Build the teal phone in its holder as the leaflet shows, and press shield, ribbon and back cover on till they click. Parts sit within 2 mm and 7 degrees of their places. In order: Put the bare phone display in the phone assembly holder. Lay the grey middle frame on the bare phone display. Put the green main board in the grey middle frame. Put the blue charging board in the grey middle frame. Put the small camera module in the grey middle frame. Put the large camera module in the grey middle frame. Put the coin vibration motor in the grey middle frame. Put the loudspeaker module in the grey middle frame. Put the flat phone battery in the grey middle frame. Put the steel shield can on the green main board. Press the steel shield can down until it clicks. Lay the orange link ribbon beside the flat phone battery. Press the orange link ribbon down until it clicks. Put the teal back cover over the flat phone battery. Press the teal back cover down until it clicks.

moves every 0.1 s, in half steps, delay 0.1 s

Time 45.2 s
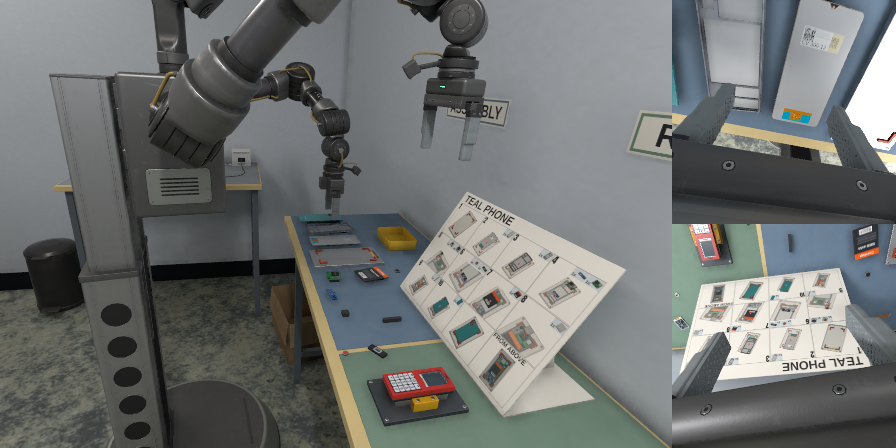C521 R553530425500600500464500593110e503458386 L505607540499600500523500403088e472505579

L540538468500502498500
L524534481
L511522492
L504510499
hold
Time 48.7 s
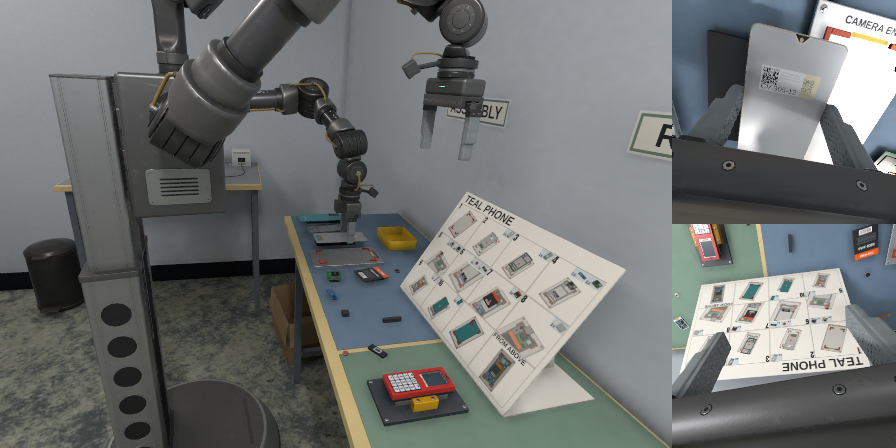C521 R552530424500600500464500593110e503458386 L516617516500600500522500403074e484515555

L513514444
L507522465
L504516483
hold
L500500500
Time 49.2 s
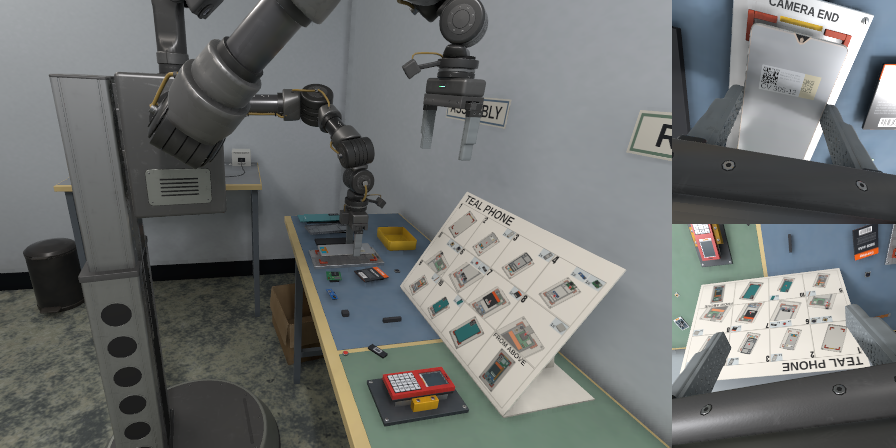C521 R552530425500600500464500593110e503458386 L519620505500600500522500403074e486519546

hold
hold
L504504503
L509508507500498502500
L507512505
L502516502
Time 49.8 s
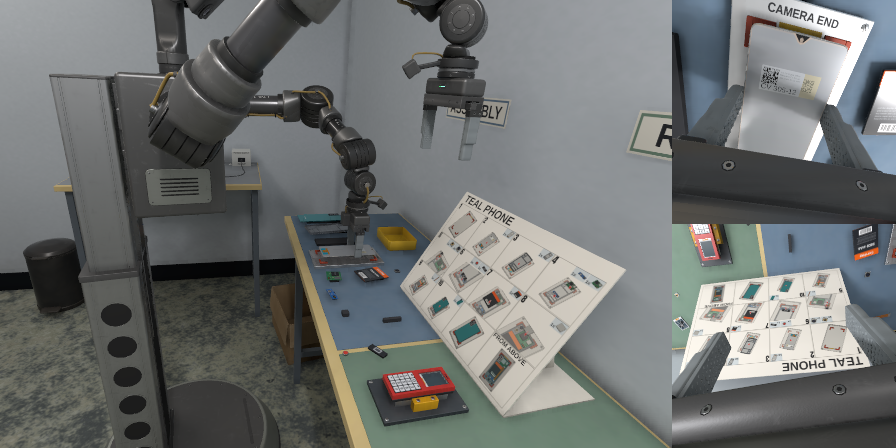C521 R552530425500600500464500593110e503458386 L520622506499600500523500403074e486520546

L500520502
L500522500
L500514500
hold
hold
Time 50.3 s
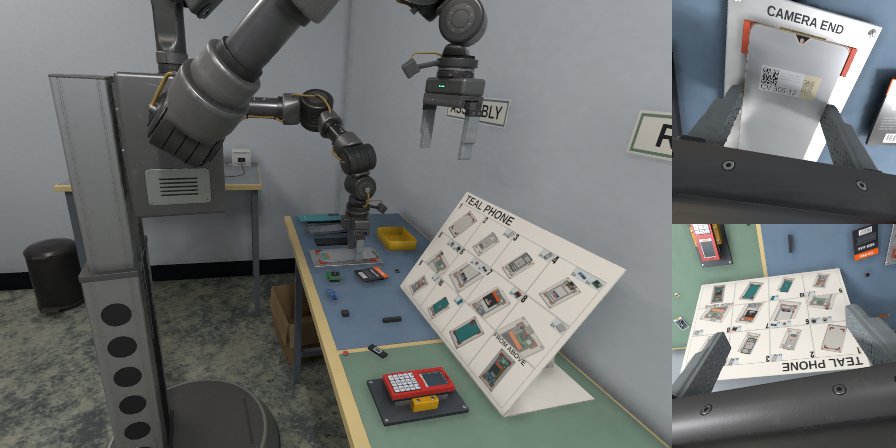C521 R552530424500600500464500593110e503458386 L521624506500600500523500403074e486522545

L498510500500500500510
hold
hold
hold
L500502498
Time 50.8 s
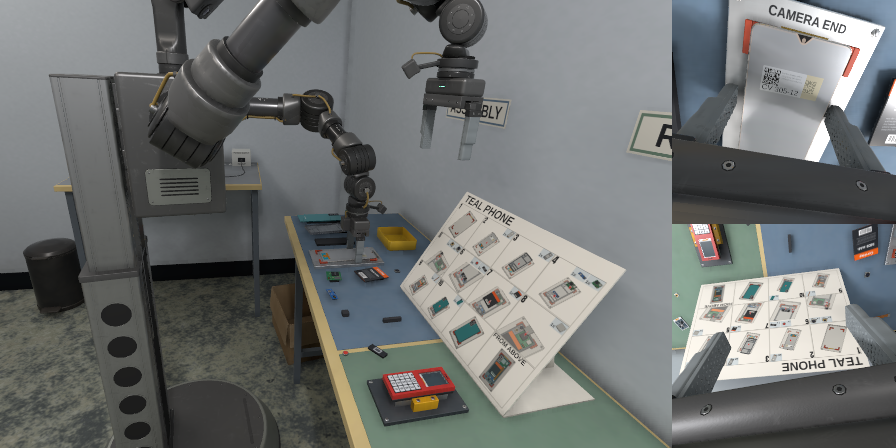C521 R552530425500600500464500593110e503458386 L520625506500600500523500403084e486523545

L500482500
L500464500
L500466500
hold
hold
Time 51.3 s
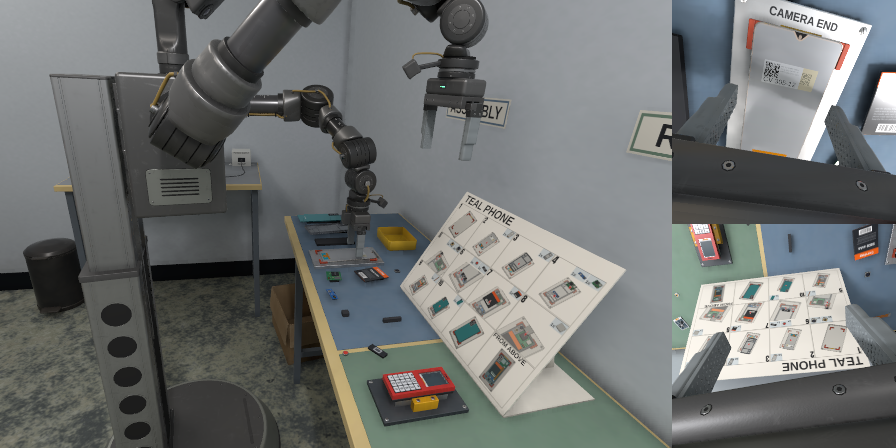C521 R552530425500600500464500593110e503458386 L520619506500600500523500403084e486519546

hold
hold
L496482517500500500504
L491466538
L481468571500498500500e482464565
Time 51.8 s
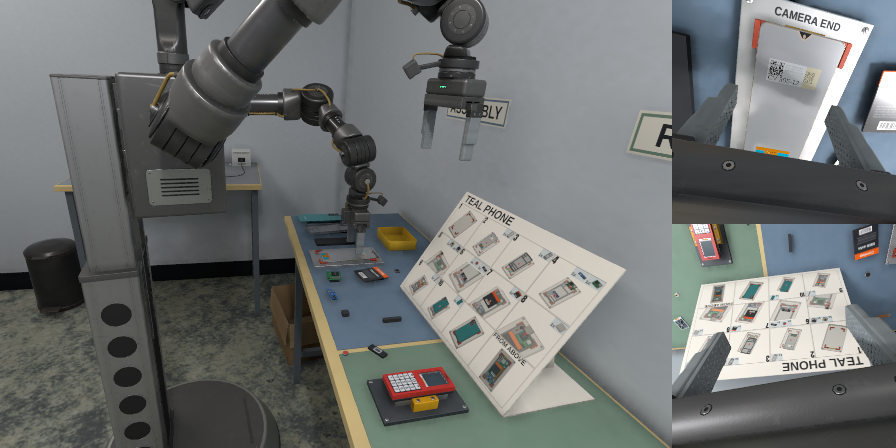C521 R553530424500600500464500593110e503458386 L520616509500600500523500403087e485516550

L473482600500494500500e473474588
L469492619500490500500e463480604
L470498625500488500500e456486607
L468498627500486500500e451490601
L468498621500488500500e448490594
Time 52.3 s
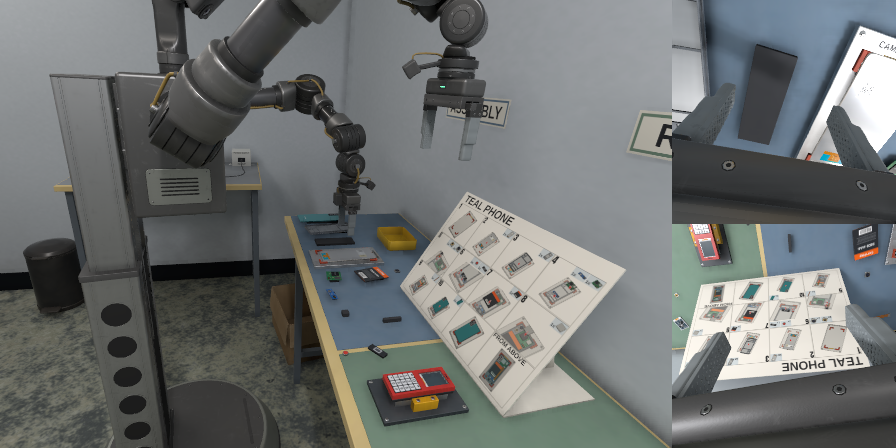C521 R553530425500600500464500593110e503458386 L513614539500600500532500405088e475511575

L470498611500492500500
L474498596500494500500
L480498575
L485498554
L494500531
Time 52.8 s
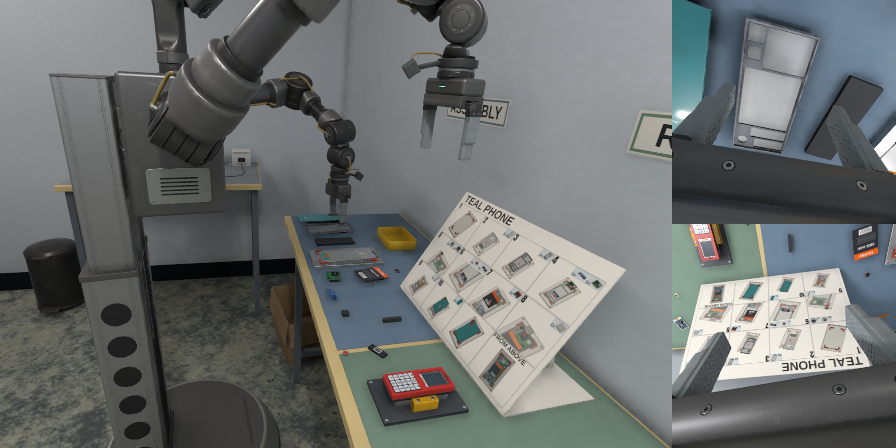C521 R552530425500600500464500593110e503458385 L507613561501600500536500407088e464510591

L497500510
L500500500
hold
hold
L500526498
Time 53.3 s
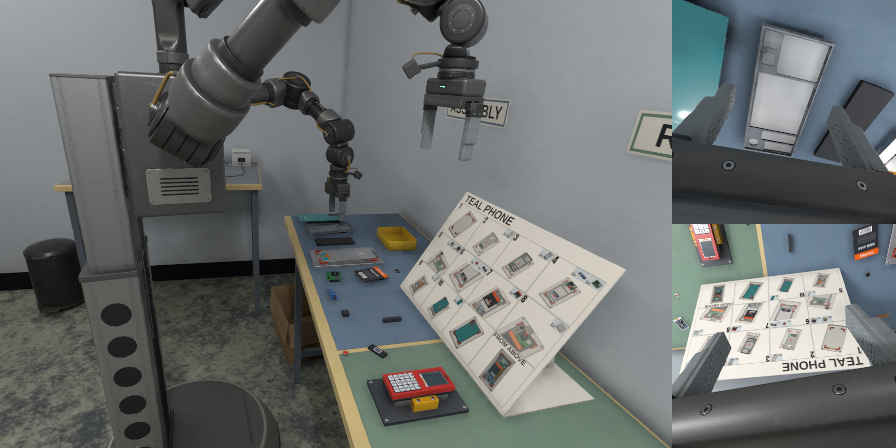C521 R552530425500600500464500593110e503458385 L506613562500600500536500407088e464510592

L499550496500502500500
L497558496
L500544498
L500526498
hold
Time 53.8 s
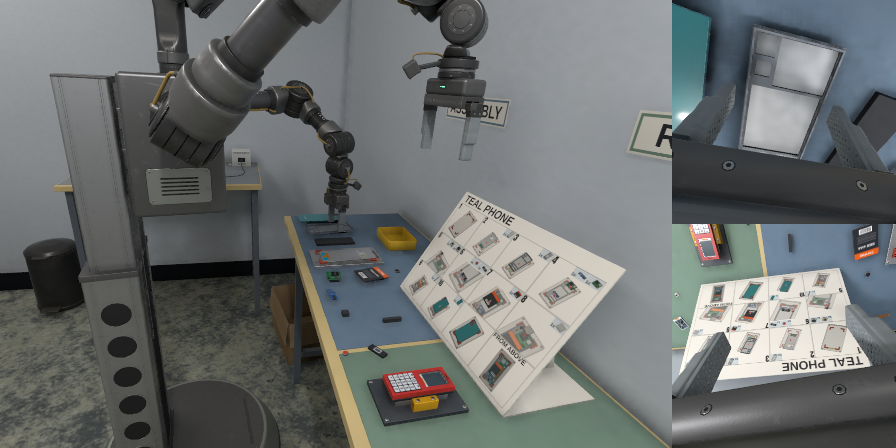C521 R553530425500600500464500593110e503458385 L506624562500600500535500406088e466518590

L500500500500500500500
hold
hold
L500500500500500500482
hold
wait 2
